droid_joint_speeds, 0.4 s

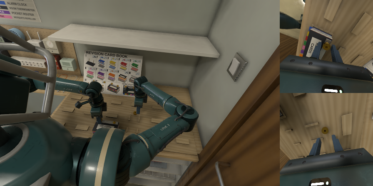R joints 81 50 -87 93 -96 86 -46, 494 -266 55, -1 0 -100, 100 -3 -1, 36. L joints 87 5 -93 97 -93 87 -168, 370 -62 80, -1 0 -100, 98 18 -1, 32. Torso joints 346. Base. Camera -96 -286 700, 76 3 -65, 9 -99 6

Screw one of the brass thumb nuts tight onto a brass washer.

[0.00, 0.00, 0.00, 0.00, 0.00, 0.00, 0.00, 0.67, -0.02, 0.01, 0.02, 0.01, -0.02, 0.01, 1.29, 0.71, 0.000, 0.000, 0.000, 0.000]
